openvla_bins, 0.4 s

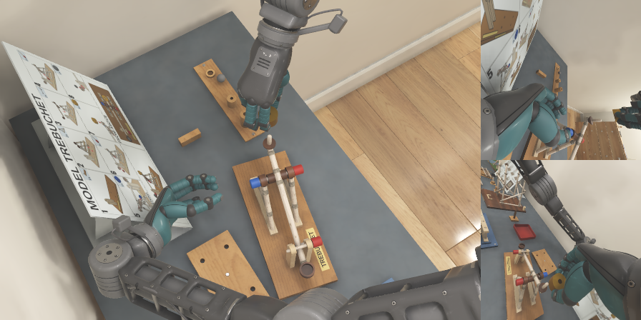R 47 -79 984, 4 47 88, -49 78 -39, 27, tips 15 25 124, 24 67 125, 6 67 125, -10 42 56. L -50 56 1039, 95 -29 12, 26 49 -83, 30, tips 15 -24 124, 24 -69 125, 7 -70 125, -10 -40 66. Base. Camera 1108, -4 -46 -89

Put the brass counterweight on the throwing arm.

129 139 133 128 128 128 34 128 128 128 128 128 128 128 128 128 128 128 128 128 128 128 128 128 128 81 128 128 128 128 128 128 128 128 128 128 128 128 128 128 128
